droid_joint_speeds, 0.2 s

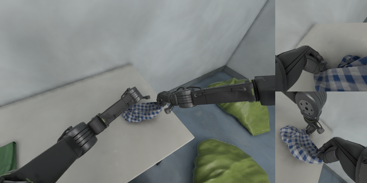R joints 94 42 -129 108 29 -31 78, 519 -125 907, 6 4 -100, 86 50 7, 0, tips 13 45 99, 19 49 106, 3 45 105, -11 41 102, -24 42 92. L joints 41 2 -52 60 0 -69 64, 608 31 813, -1 0 -100, -96 -27 1, 0, tips 13 -37 101, 17 -48 104, 4 -48 104, -11 -46 103, -24 -47 92. Torso joints 791. Base. Head 0 49. Camera 133 -1 1459, 66 0 -75, 0 -100 0

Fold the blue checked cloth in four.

[0.00, 0.00, 0.00, 0.00, 0.00, 0.00, 0.00, 1.00, 0.000, 0.000, 0.000, 0.000, 0.000, 0.000, 0.000, 0.000, 0.000, 0.000, 0.000, 0.000, 0.000, 0.000, 0.000, 0.02, 0.03, 0.01, 0.06, 0.04, -0.03, -0.07, 1.00, 0.000, 0.000, 0.000, 0.000, 0.000, 0.000, 0.000, 0.000, 0.000, 0.000, 0.006, 0.000, 0.000, 0.000, 0.000, 0.000, 0.000, 0.000, 0.00, 0.00, 0.00]
